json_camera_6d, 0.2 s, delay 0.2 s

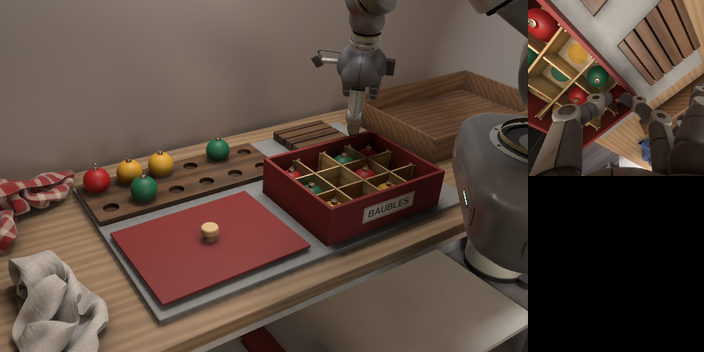R 196 -116 1212, -1 81 59, 23 -57 79, 12, tips 0 -18 176, 30 122 159, 0 16 178, -30 122 160. Base. Camera 628, 3 -87 -49
{"arm": {"position": [0.196, -0.116, 1.212], "rotation": [-0.974, -0.144, 0.176, 0.227, -0.568, 0.791], "gripper": 0.012, "thumb": [0.000, -0.018, 0.176], "index": [0.030, 0.122, 0.159], "middle": [0.000, 0.016, 0.178], "ring": [-0.030, 0.122, 0.160]}, "base": [0.000, 0.000, 0.000]}

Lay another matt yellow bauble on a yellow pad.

{"arm": {"position": [0.098, -0.115, 1.200], "rotation": [-0.976, -0.137, 0.170, 0.218, -0.560, 0.799], "gripper": 0.012, "thumb": [0.000, -0.019, 0.176], "index": [0.030, 0.125, 0.157], "middle": [0.000, 0.016, 0.178], "ring": [-0.030, 0.124, 0.158]}, "base": [0.000, 0.000, 0.000]}
